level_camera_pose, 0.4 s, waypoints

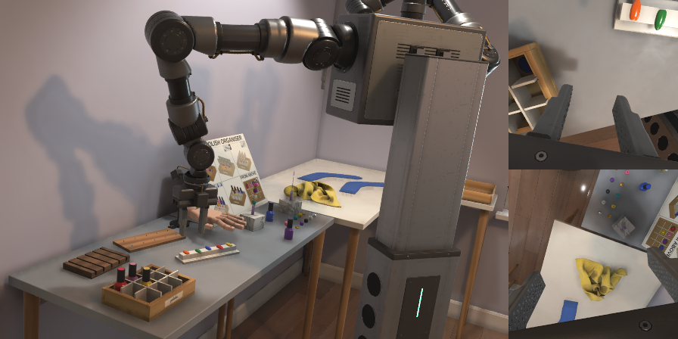R 320 121 1942, 0 100 0, -99 0 -10, 110. L -115 497 1355, -1 100 0, 85 0 53, 44. Base. Camera 628, 2 23 97, 99 -10 0
R580530736500600500401500490110 L471624589499600500585500553044 B500500500

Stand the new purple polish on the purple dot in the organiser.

L496623619500600500597500524044
